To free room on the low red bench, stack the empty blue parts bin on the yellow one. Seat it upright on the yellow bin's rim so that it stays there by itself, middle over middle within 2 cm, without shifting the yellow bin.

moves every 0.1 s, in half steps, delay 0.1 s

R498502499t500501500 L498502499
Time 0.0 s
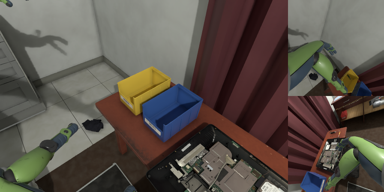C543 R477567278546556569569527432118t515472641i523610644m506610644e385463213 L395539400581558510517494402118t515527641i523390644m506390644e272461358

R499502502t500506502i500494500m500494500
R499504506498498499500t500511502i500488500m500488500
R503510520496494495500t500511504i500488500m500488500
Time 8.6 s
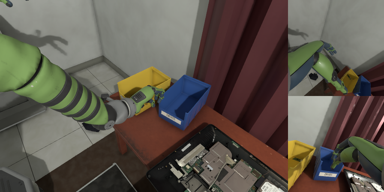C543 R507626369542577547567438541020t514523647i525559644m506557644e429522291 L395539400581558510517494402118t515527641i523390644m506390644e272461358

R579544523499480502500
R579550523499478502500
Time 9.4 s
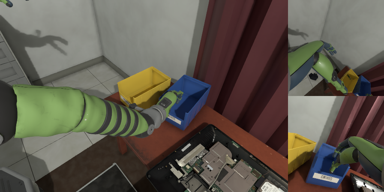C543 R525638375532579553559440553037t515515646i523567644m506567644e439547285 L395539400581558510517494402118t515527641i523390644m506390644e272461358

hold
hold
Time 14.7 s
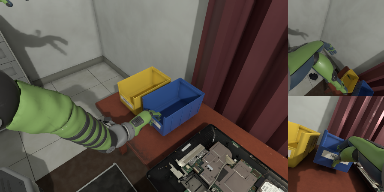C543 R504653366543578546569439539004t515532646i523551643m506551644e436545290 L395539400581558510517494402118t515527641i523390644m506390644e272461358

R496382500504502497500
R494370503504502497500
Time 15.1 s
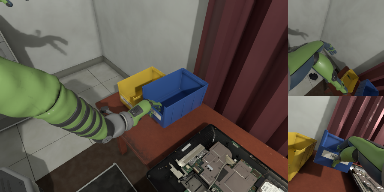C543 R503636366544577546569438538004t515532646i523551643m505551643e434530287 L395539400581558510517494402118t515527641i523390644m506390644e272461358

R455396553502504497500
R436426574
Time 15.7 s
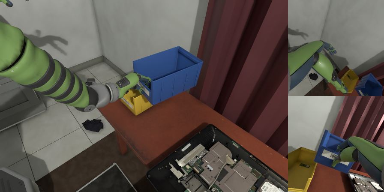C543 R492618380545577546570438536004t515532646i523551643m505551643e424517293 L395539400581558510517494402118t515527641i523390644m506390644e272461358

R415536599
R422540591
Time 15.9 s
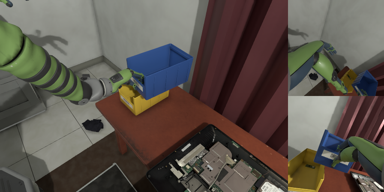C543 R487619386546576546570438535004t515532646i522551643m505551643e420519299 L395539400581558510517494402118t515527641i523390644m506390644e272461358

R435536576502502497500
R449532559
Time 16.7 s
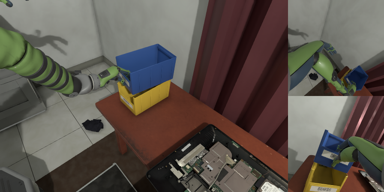C543 R472627404546576545570437533004t515532646i523551643m505551643e412529311 L395539400581558510517494402118t515527641i523390644m506390644e272461358

hold
hold
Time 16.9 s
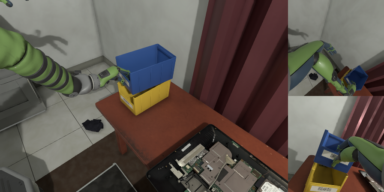C543 R472627404546576545570437533004t515532646i522551643m506551643e412529311 L395539400581558510517494402118t515527641i523390644m506390644e272461358

hold
R500498496
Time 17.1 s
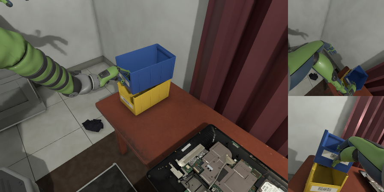C543 R472627404546576545570437533004t515532646i522551643m506551643e412529311 L395539401581558510517494402118t515527641i523390644m506390644e272461358

hold
hold
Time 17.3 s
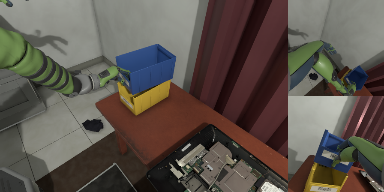C543 R472627404546576545570437533004t515532646i522551643m506551643e412529311 L395539400581558510517494402118t515527641i523390644m506390644e272461358

hold
hold
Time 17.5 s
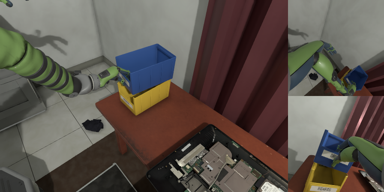C543 R472627404546576545570437533004t515532646i522551643m506551643e412529311 L395539400581558510517494402118t515527641i523390644m506390644e272461358

R501502498499498497500
R501506498498496499500
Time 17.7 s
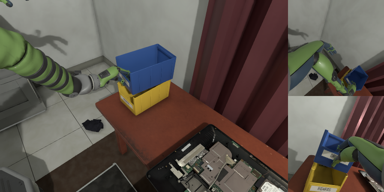C543 R472627404546576545570437533004t515532646i522551643m506551643e412529311 L395539400581558510517494402118t515527641i523390644m506390644e272461358

R504512497497494498500
R504516497497494501500
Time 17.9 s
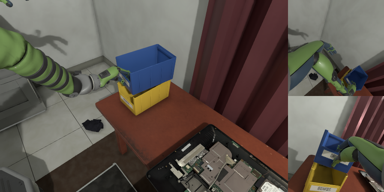C543 R472628404546577545570438534004t515532646i522551643m506551643e413529311 L395539400581558510517494402118t515527641i523390644m506390644e272461358

R503514499498496499500
R501512498
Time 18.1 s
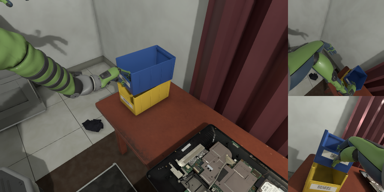C543 R473629404545577545570438536004t515532646i522551643m506551643e413530311 L395539400581558510517494402118t515527641i523390644m506390644e272461358

R500508500501498498500
hold
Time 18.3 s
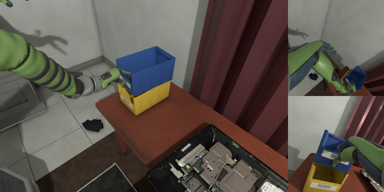C543 R473630404544578544570439538004t515532646i522551643m506551643e413531311 L395539400581558510517494402118t515527641i523390644m506390644e272461358

hold
hold
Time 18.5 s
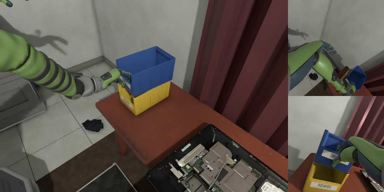C543 R473631404544578545570439538004t515532646i522551643m506551643e413531311 L395539400581558510517494402118t515527641i523390644m506390644e272461358

R499502497500500500500t501514499i499492497m500496498
Rt500505500i500497499m500499499
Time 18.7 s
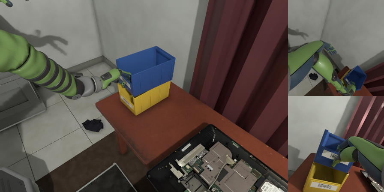C543 R473631404544578545570439538004t515532646i522551643m506551643e414531311 L395539400581558510517494402118t515527641i523390644m506390644e272461358

Rt500499500i500501500m500501500
Rt500498500m500501500
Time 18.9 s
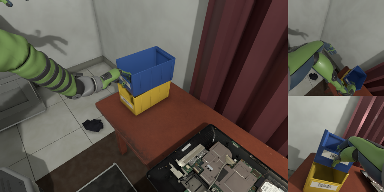C543 R473631404544578544570439538005t515532646i523552644m506552643e414531310 L395539400581558510517494402118t515527641i523390644m506390644e272461358

R500502500i499502500m500502500
Rt500497501i500502500m500502500
Rt500497501i500503500m500503500
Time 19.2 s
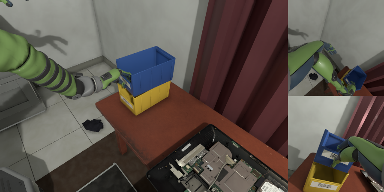C543 R473631404544578545570439538008t515530646i523553644m506553644e414531310 L395539400581558510517494402118t515527641i523390644m506390644e272461358

Ri500501500m500502500
Rt500496500i500501500m500503500
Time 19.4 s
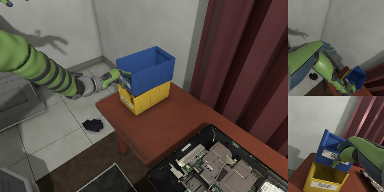C543 R473631404544578545570439538011t515529647i523555644m506554644e413531311 L395539400581558510517494402118t515527641i523390644m506390644e272461358

R499496497t500491500i500507500m500508500
R499486497t500486499i500513500m500513500
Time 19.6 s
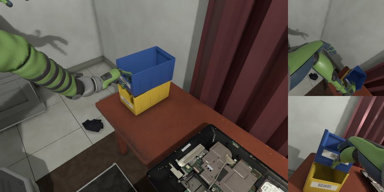C543 R473631404544578545570439538013t515528647i522555644m506556644e413531311 L395539400581558510517494402118t515527641i523390644m506390644e272461358

R497462496t500482499i500518500m500517500
R495436497t500482498i501518500m500517500
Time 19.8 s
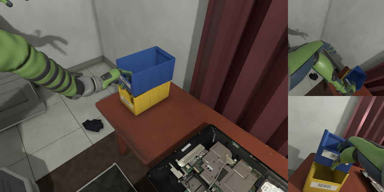C543 R473630404544578545570439538028t515520647i522562644m506563644e413531310 L395539400581558510517494402118t515527641i523390644m506390644e272461358

R484410489
R469394478
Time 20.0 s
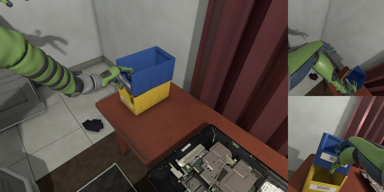C543 R473628404544578545570439538045t515511647i523571644m506571644e413527310 L395539400581558510517494402118t515527641i523390644m506390644e272461358

R446396461
R425408449
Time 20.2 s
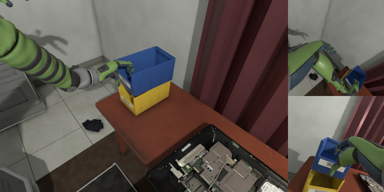C543 R471619403544578545569439538062t515503645i523579644m506579644e412520308 L395539400581558510517494402118t515527641i523390644m506390644e272461358

R407430437
R399450430
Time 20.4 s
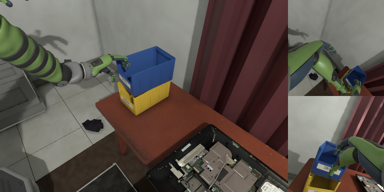C543 R468612401544578545569439538063t515502645i523580644m506580644e410512304 L395539400581558510516494402118t515527641i523390644m506390644e272461358

R401468431
R412480440
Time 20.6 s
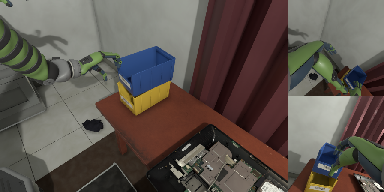C543 R461607396544578545569439538063t515502645i523580644m506580644e407504302 L395539400581558510516494402118t515527641i523390644m506390644e272461358

R436490455
R459496470
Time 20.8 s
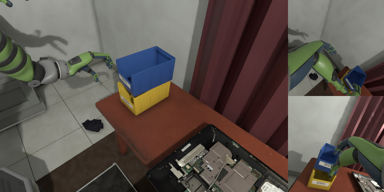C543 R453604391544578545569439538063t515502645i523580644m506580644e405500300 L395539400581558510516494402118t515527641i523390644m506390644e272461358

R477500483
hold
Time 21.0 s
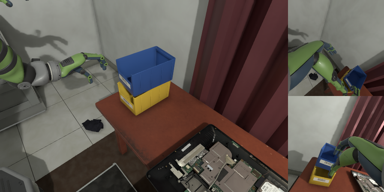C543 R447603387544578545569439538063t515502645i523580644m506580644e403498299 L395539400581558510517494402118t515527641i523390644m506390644e272461358

hold
hold
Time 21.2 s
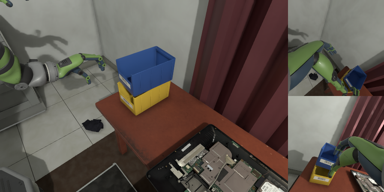C543 R446603386544578545570439538063t515502645i523580644m506580644e403497299 L395539400581558510517494402118t515527641i523390644m506390644e272461358

hold
hold
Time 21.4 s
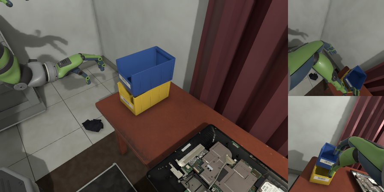C543 R446603386544578545570439538063t515502645i523580644m506580644e403497299 L395539400581558510517494402118t515527641i523390644m506390644e272461358

hold
hold
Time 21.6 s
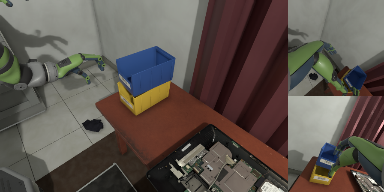C543 R446603386544578545570439538063t515502645i523580644m506580644e403497299 L395539400581558510517494402118t515527641i523390644m506390644e272461358

hold
hold
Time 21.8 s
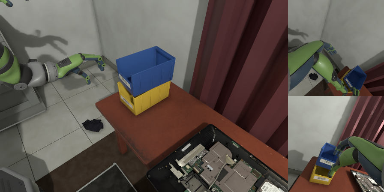C543 R446603386544578545570439538063t515502645i523580644m506580644e403497299 L395539400581558510517494402118t515527641i523390644m506390644e272461358

hold
